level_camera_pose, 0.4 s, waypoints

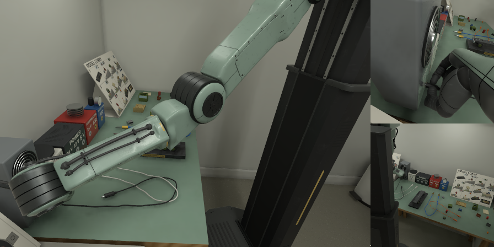R -328 470 390, -44 90 3, 6 -1 100, 0, tips 22 41 128, 25 66 131, 8 54 77, -14 52 68. Base. Camera 1263, 4 46 89, 100 -9 0
R418618347456590503506499600000t500500500i500500500m500500500r500500500 B500500500

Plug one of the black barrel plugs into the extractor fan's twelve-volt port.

R415617348455589503506499600000t504521488i504479486m500500499r500500499
